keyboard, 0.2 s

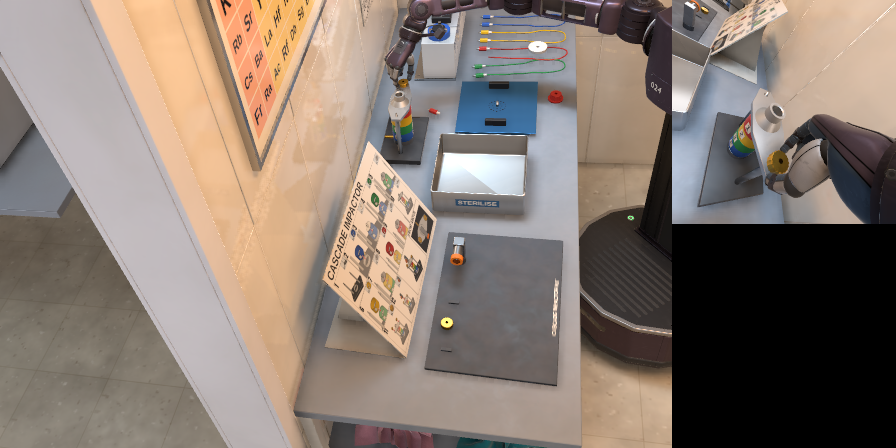R -1 1230 1650, 0 100 0, -74 0 -67, 18, tips 13 17 104, 12 61 105, 6 36 62, -8 34 55, -18 33 49. Base. Camera 2142, -11 73 67, 99 15 0

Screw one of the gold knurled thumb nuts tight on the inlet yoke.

> x1 thumb -1 2 -1 index 0 -2 0
